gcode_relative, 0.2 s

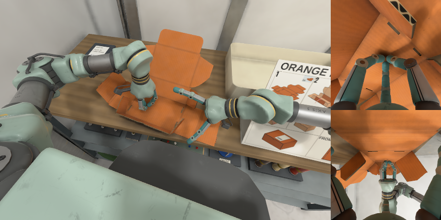R 412 43 903, 7 81 -58, -84 36 41, 142, tips 0 -109 127, 95 55 129, -95 55 129. L 420 222 857, 1 0 -100, 41 91 0, 6, tips 0 10 146, 10 -6 146, -10 -6 146. Base. Head 19 55. Camera 90 23 1363, 54 18 -82, 32 -95 0

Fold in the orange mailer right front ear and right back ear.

T1 G91 G1 X2.1 Y14.0 Z-4.9 A1.2 B-0.4 C0.0 S142.1
T2 G91 G1 X0.0 Y0.0 Z0.0 A0.0 B0.0 C0.0 S17.1
